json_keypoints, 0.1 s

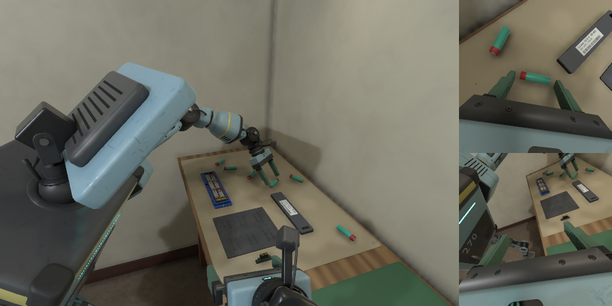R 465 -64 247, -29 82 -49, 96 27 -10, 110. L 602 575 33, 48 -34 -81, -58 -82 0, 79. Base. Camera 455 -368 623, -4 90 -44, 100 3 -2
{"right": {"points": [499.7, -162.5, 306.4, 403.2, -81.5, 254.0, 527.5, -46.2, 240.6]}, "left": {"points": [544.6, 616.0, 129.9, 573.6, 535.0, 32.8, 630.6, 615.9, 32.7]}, "base": [0.0, 0.0, 0.000]}

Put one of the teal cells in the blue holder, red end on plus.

{"right": {"points": [499.8, -162.7, 306.4, 403.2, -81.7, 254.1, 527.6, -46.4, 240.6]}, "left": {"points": [545.0, 614.6, 120.0, 576.8, 536.5, 22.8, 630.1, 612.4, 23.5]}, "base": [0.1, 0.3, 0.000]}
